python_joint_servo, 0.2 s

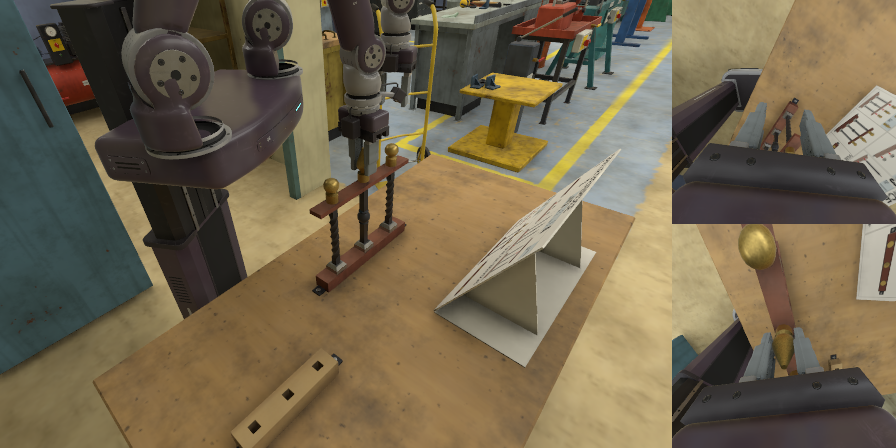R joints -43 22 30 110 0 18 166, 297 35 255, 0 0 -100, 84 -54 0, 29. L joints 19 11 23 123 1 22 -120, 331 283 313, 0 -1 -100, 98 -18 0, 48. Torso joints 885. Base. Camera 417 -660 629, -21 77 -60, 97 23 -5
right.servo_j([-0.757, 0.384, 0.528, 1.915, -0.003, 0.308, 2.904])
right.gripper.move(0.029)
left.servo_j([0.337, 0.198, 0.408, 2.146, 0.014, 0.391, -2.102])
left.gripper.move(0.048)
torso.move(0.885)
base.move(0.000, 0.000, 0.000)

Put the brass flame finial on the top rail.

right.servo_j([-0.760, 0.384, 0.528, 1.915, -0.028, 0.310, 2.729])
right.gripper.move(0.044)
